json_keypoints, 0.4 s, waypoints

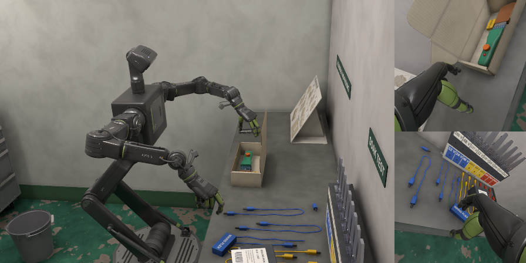R 450 -511 125, 0 3 -100, 97 -24 -1, 63, tips 15 8 125, 24 86 126, 7 86 125, -10 40 66, -22 39 60. L 515 236 105, 8 10 -99, -83 56 -1, 96, tips 15 9 124, 23 -103 125, 6 -102 125, -10 -40 66, -22 -39 60. Base. Camera 752 -1745 992, -23 89 -40, 97 22 -7
{"right": {"points": [450.1, -515.1, 245.1, 409.7, -501.0, 125.5, 490.6, -521.1, 124.8], "thumb": [14.9, 7.5, 124.6], "index": [24.0, 85.5, 125.6], "middle": [6.8, 86.2, 124.9], "ring": [-10.0, 40.0, 66.0], "little": [-21.5, 39.2, 59.7]}, "left": {"points": [505.5, 223.3, 224.0, 466.6, 268.2, 104.7, 562.6, 203.2, 105.3], "thumb": [14.9, 9.0, 123.7], "index": [23.4, -102.7, 125.1], "middle": [6.3, -102.4, 125.5], "ring": [-10.1, -40.2, 66.1], "little": [-21.6, -39.5, 59.9]}, "base": [0.0, 0.0, 0.000]}

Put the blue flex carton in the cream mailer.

{"right": {"points": [493.8, -565.5, 238.8, 452.2, -546.0, 120.4, 529.6, -576.3, 117.4], "thumb": [15.1, 8.2, 124.5], "index": [24.0, 85.7, 125.6], "middle": [6.7, 86.4, 124.9], "ring": [-10.1, 40.4, 65.7], "little": [-21.1, 39.3, 59.5]}, "left": {"points": [485.2, 378.8, 229.9, 428.9, 390.3, 109.6, 544.2, 376.9, 110.4], "middle": [6.2, -102.6, 125.4], "ring": [-10.2, -40.1, 66.1], "little": [-21.4, -39.5, 59.9]}}
